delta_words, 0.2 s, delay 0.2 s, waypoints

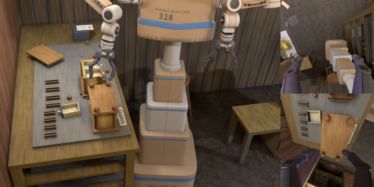R -145 946 1349, -18 94 -29, 92 26 29, 78, tips 0 -48 146, 0 47 146. L 425 883 1394, 0 100 0, -100 0 1, 126, tips 0 75 146, 0 -74 147. Base. Camera 1205, 3 61 79, 100 -4 0

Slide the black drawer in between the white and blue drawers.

R left 80 down 40 tipaway 10 ccw 28 tipleft 7t500500500i500500501 L right 0 tipaway 0 B500500501
